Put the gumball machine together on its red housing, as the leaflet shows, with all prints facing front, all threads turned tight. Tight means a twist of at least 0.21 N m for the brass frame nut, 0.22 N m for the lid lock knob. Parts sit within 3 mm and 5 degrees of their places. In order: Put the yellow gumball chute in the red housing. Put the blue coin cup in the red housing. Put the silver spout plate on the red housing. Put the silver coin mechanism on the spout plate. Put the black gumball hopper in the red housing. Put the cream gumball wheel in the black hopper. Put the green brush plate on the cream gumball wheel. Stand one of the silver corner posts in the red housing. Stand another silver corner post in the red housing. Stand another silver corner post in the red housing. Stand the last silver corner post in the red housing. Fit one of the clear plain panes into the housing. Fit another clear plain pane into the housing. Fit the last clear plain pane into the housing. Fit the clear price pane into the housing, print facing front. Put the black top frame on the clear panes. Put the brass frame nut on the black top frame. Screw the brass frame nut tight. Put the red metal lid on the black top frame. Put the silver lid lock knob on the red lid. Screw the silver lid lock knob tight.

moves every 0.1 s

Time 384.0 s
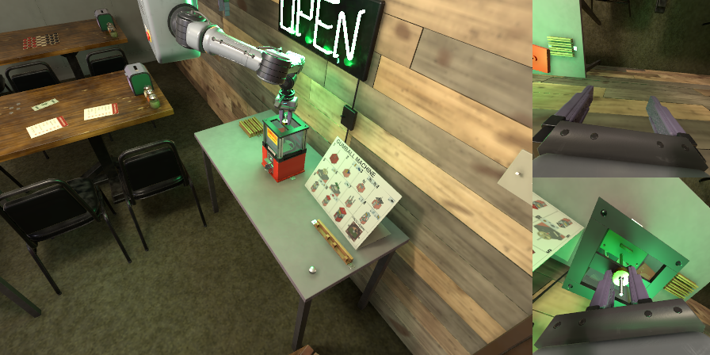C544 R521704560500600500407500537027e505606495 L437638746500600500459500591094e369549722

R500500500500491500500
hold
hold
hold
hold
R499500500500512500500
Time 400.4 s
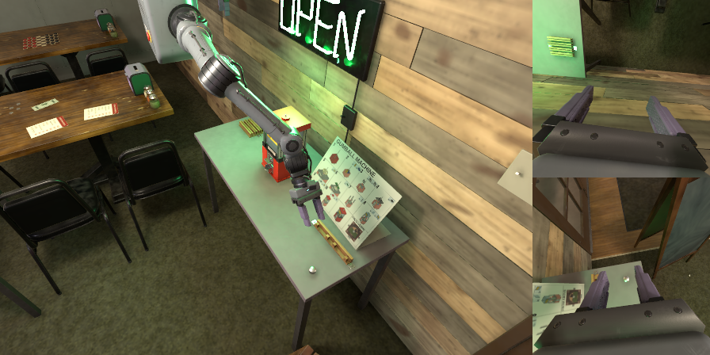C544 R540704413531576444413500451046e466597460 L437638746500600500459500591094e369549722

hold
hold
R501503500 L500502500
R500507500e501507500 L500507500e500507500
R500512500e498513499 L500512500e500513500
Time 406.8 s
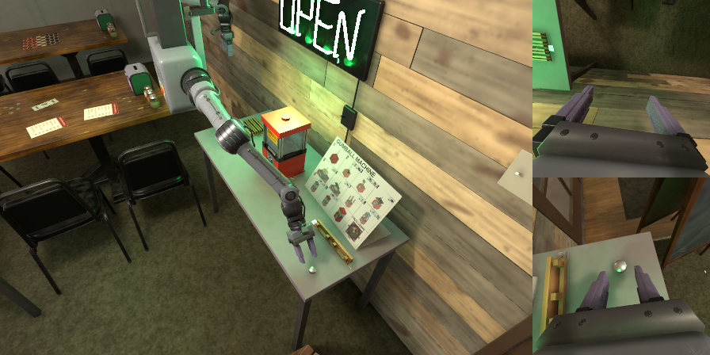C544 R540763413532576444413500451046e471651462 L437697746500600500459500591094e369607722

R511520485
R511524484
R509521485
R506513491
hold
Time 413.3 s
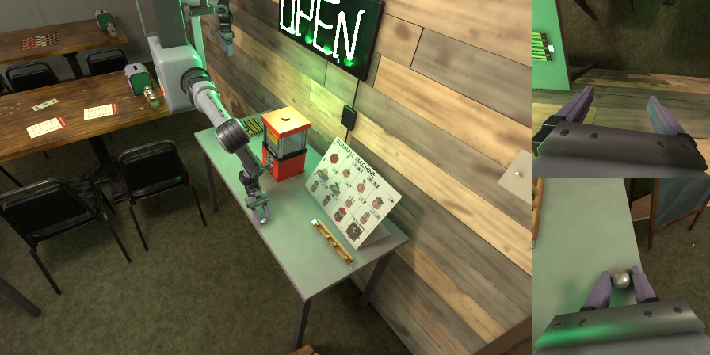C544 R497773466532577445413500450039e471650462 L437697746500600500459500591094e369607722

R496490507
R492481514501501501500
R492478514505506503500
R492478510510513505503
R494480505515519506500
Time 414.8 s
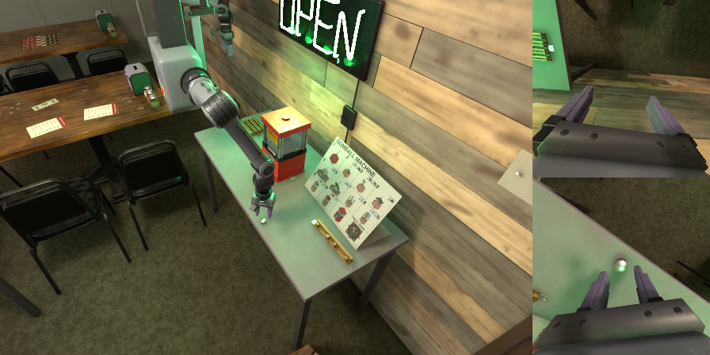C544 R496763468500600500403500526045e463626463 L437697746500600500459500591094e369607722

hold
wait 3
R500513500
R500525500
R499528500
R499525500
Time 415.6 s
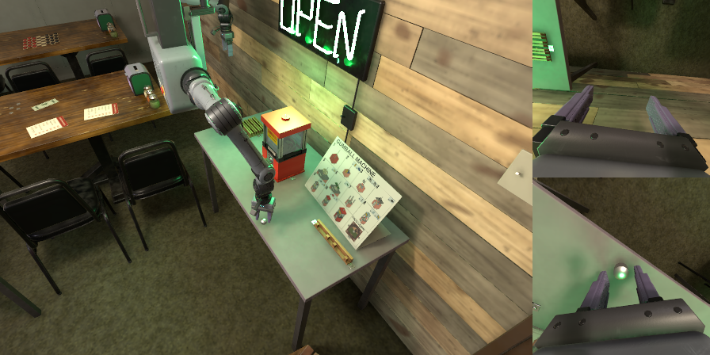C544 R496772468500600500403500526045e465633462 L437697746500600500459500591094e369607722

R500515500
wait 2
R500500500500500500460
R500500500500500500460
R500500500500500500460
hold
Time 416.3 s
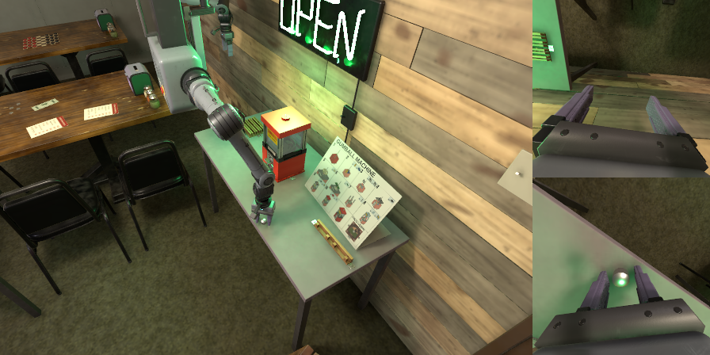C544 R496775468500600500403500526045e466636462 L437697746500600500459500591094e369607722

hold
R500500500500500500463
hold
hold
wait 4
R501491501
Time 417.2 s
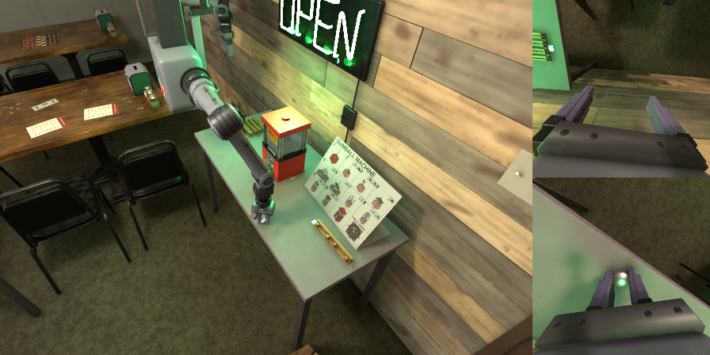C544 R496775468500600500403500526027e466636461 L437697746500600500459500591094e369607722

R502482503500497500500
R506478512501486500500
R511477524501473500500
R515474535500461500500
R519472541500453500500
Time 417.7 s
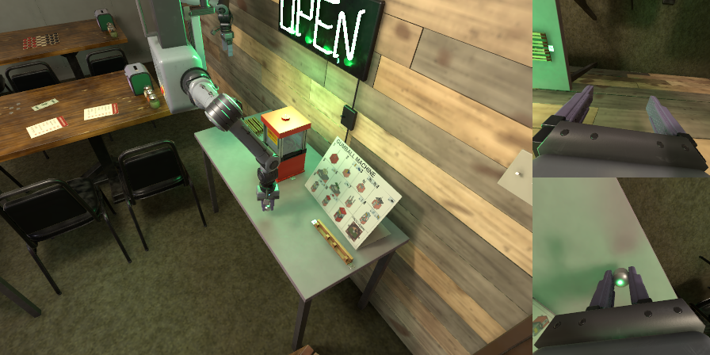C544 R501762480500600500402500478027e465628463 L437697746500600500459500591094e369607722

R520471542500449500500
R520470541500447500500
R520470539500447500500
R520470537500448500500e506507501
R520468533500448500500
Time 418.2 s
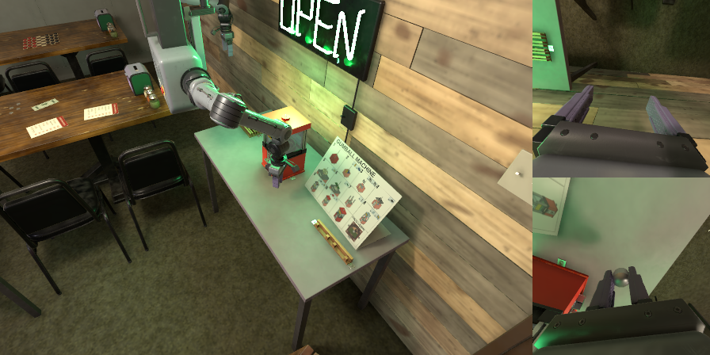C544 R513745502500600500466500406027e468628465 L437697746500600500459500591094e369607722

R520465528500448501500
R520462523500448501500
R520459520500448500500
R519454516500448500500e507477511
R517450514500448501500e505457519
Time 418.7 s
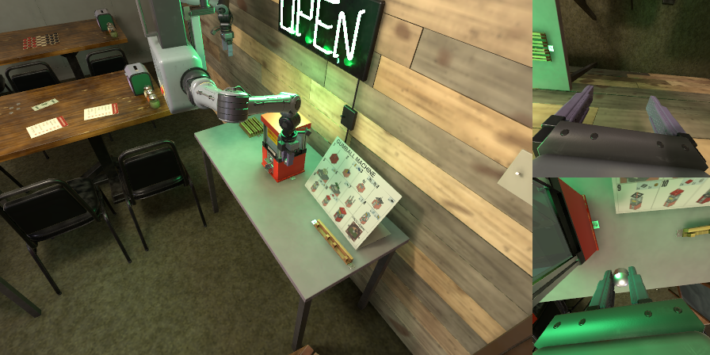C544 R523721513500600499561499421027e472625468 L437697746500600500459500591094e369607722

R515446516501451500500e501454522
R511445520501455500500e498460522
R506447526500458500500
R502451533500460501500
R498457540500458501500
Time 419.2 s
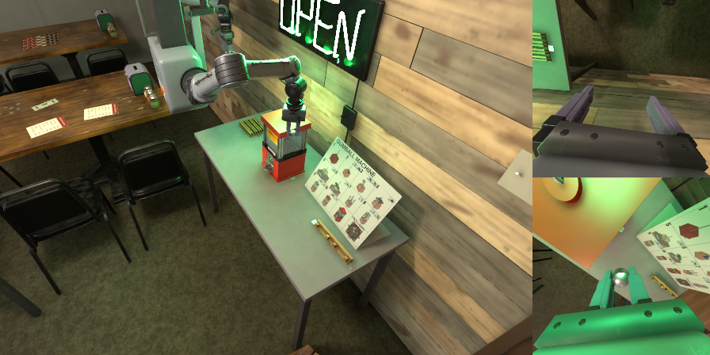C544 R527693528500600499600500493027e472602481 L437697746500600500459500591094e369607722

R495465546500455500500e503474527
R492476551501451500500e507479528
R490487553501449501500e511484529
R490499549500453501500e518496522
R491507542501459500500e520502519
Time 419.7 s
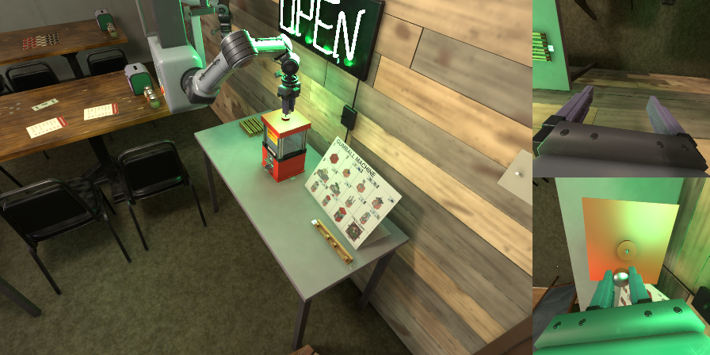C544 R523684552500600499572501569027e478592496 L437697746500600500459500591094e369607722

R494513527501472500500e514502513
R497516513501486500500
R499511504501495500500
hold
hold
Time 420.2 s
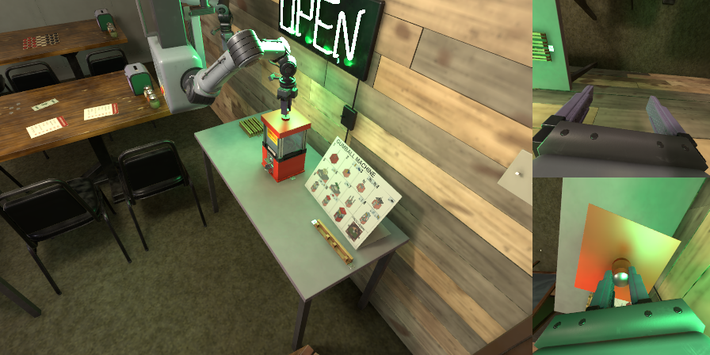C544 R521690560500600500550500586027e482593500 L437697746500600500459500591094e369607722

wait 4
R500501500
R500503501
R499505501
R499506500
R500506500
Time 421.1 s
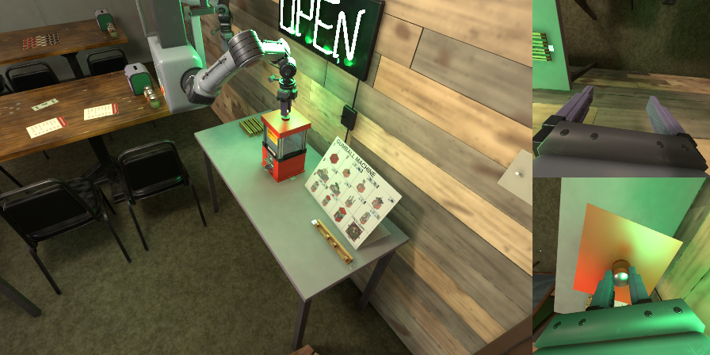C544 R521691561500600500550500586027e483594500 L437697746500600500459500591094e369607722

R500505500
R500505500
R500505500
R500504500
R500500500
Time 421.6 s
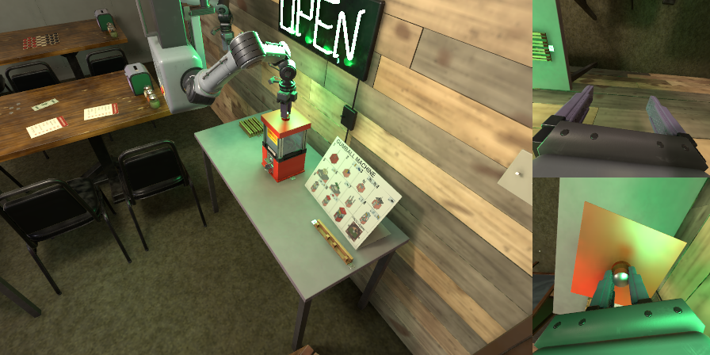C544 R521694560500600500550500586027e484595501 L437697746500600500459500591094e369607722

hold
hold
hold
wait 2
R500500500500522500500
R500500500500545500500
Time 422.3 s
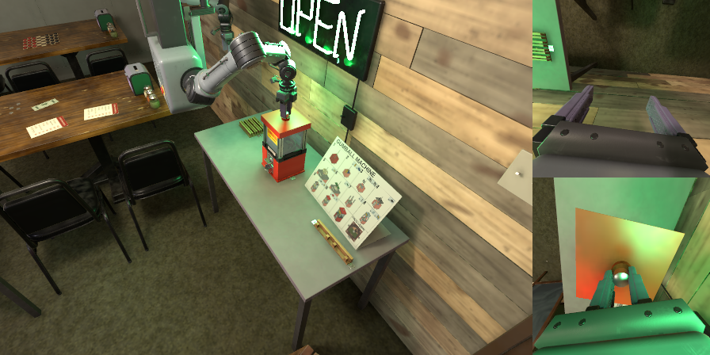C544 R521694560500600500569500572027e484595500 L437697746500600500459500591094e369607722

R500500500500552500500
R500500500500552500500
R500500500500552500500e505508496
R500500500500552500500
R500500500500552501500
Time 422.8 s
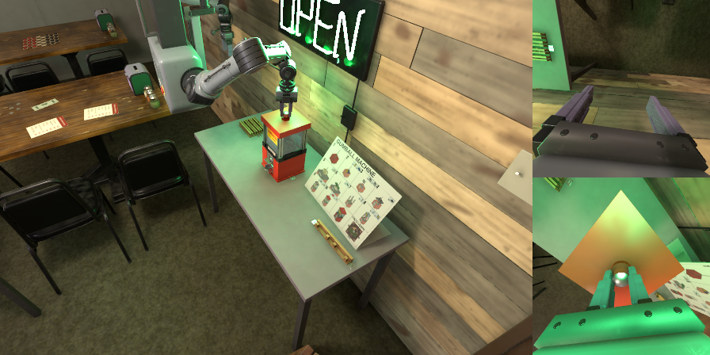C544 R521694560500600500598500481027e486598499 L437697746500600500459500591094e369607722

R500500500500552500500
R500500500500552500500e504507496
R499500500500552501500
R499500500500553500500
R499500500500553500500
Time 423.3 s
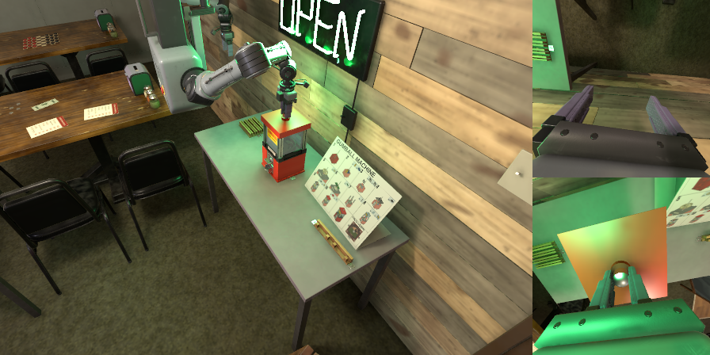C544 R521694560500600500546500411027e488601497 L437697746500600500459500591094e369607722

R499500500500552501500e504508496
R499500500500552500500
R499500500500553500500
R499500501500552500500
R499500501500552500500e499498500
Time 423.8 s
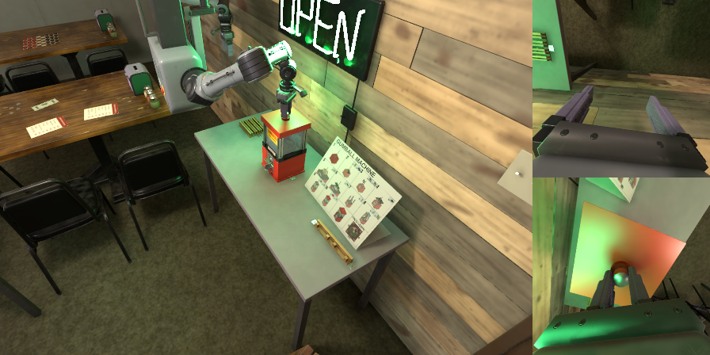C544 R521694560500600500442500419027e490604496 L437697746500600500459500591094e369607722

R499500501501552500500
R499500501500552500500
R500500501500553500500
R500500501501553500500
R500500501501552500500e497497500
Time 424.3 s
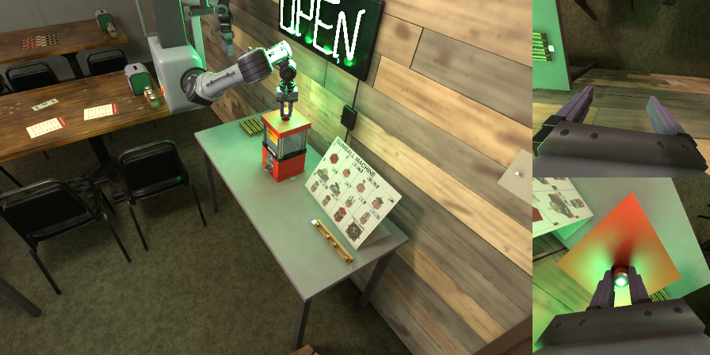C544 R521694560500600500400500506027e490605495 L437697746500600500459500591094e369607722

R500500501500552500500
R500500501500552500500
R500500501500552500500
R500500501500553500500
R500500501500553500500
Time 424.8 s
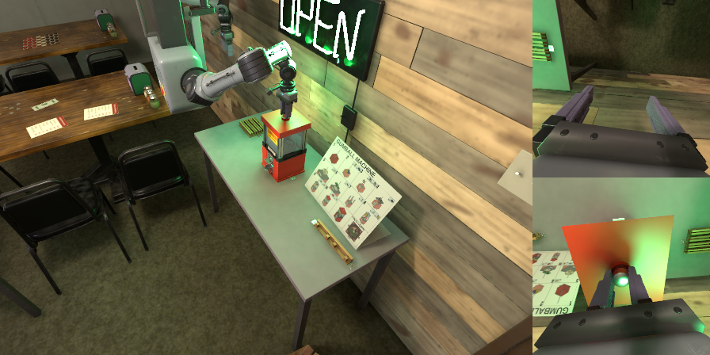C544 R521694560500600500451500587027e490605496 L437697746500600500459500591094e369607722

R500500501500548500500
R500500500500530499500
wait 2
R500500501500500500500
R500500501500500500511
hold
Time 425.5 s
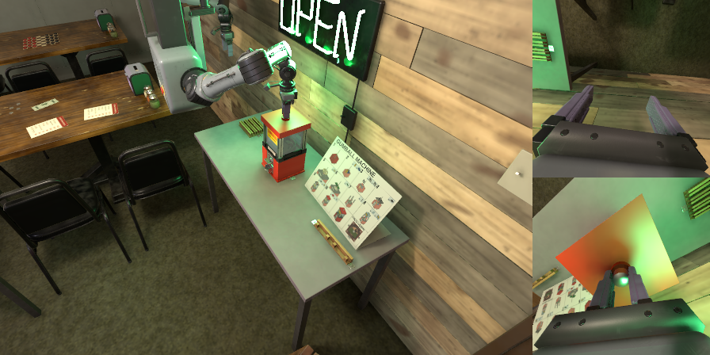C544 R521694560500600500486500599027e490606495 L437697746500600500459500591094e369607722

hold
hold
R500500500500496500500
R500500499500477500500
R500500499500457500500e499498501
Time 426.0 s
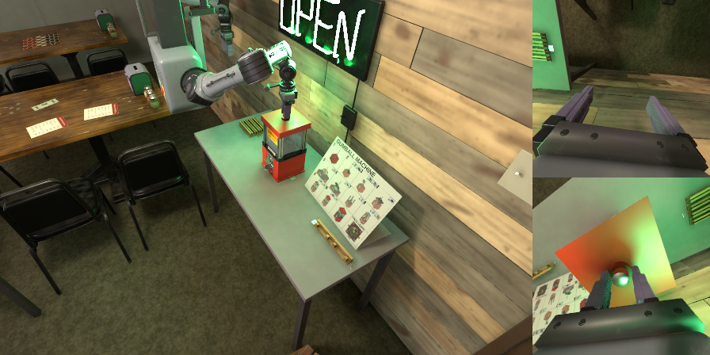C544 R521694560500600500471500596038e490605495 L437697746500600500459500591094e369607722

R500500500500449500500
R500500500500447500500
R500500500500446500500
R500500500500446500500e498496502
R500500500500447500500
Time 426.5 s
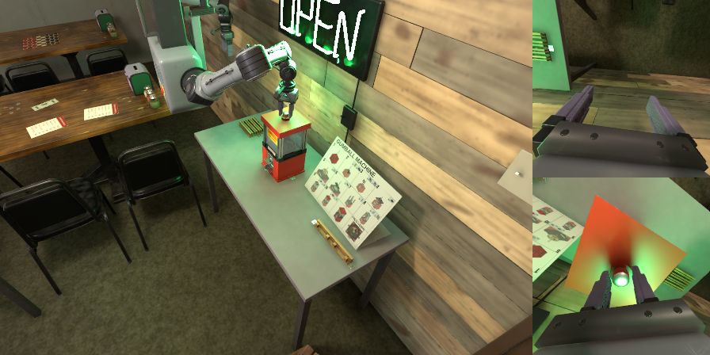C544 R521694560500600500407500536038e489603496 L437697746500600500459500591094e369607722

R500500500500447500500
R500500500500446500500
R500500500500446500500e498496502
R500500500500447500500
R500500500500447500500
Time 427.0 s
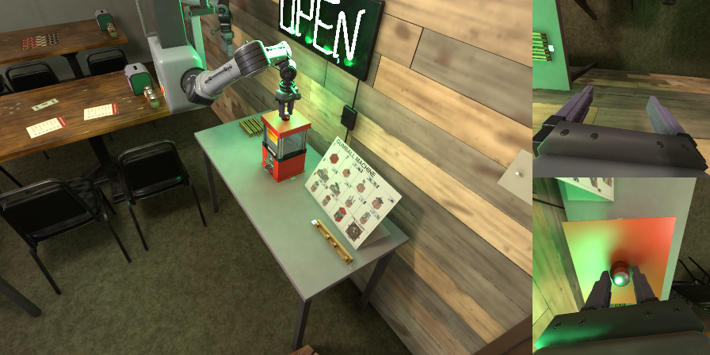C544 R521694561499600500421500439038e487600498 L437697746500600500459500591094e369607722

R500500500500446500500
R500500500501446500500
R500500500501447500500
R500500499500447500500e497496502
R500500500500447500500e503504498
